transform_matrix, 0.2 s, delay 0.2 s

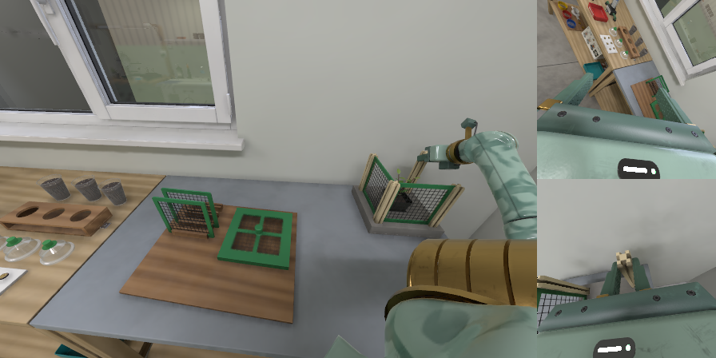R 233 -865 194, 54 -59 -59, -74 -68 0, 21. L 302 364 425, 84 -22 -50, 1 -91 42, 110. Base. Head -42 35. Camera 168 -60 522, 60 -55 -58, -67 -74 0
right matrix: 0.400 -0.737 0.545 0.233 -0.436 -0.676 -0.594 -0.865 0.806 0.000 -0.592 0.194; gripper: 0.021
left matrix: 0.544 0.013 0.839 0.302 0.362 -0.905 -0.221 0.364 0.757 0.424 -0.498 0.425; gripper: 0.110
base: 0.000 0.000 0.000
head: -0.740 0.614

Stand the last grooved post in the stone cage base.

right matrix: 0.401 -0.737 0.544 0.233 -0.436 -0.676 -0.594 -0.864 0.806 0.001 -0.592 0.174; gripper: 0.000
left matrix: 0.544 0.013 0.839 0.302 0.362 -0.905 -0.221 0.364 0.757 0.424 -0.497 0.425
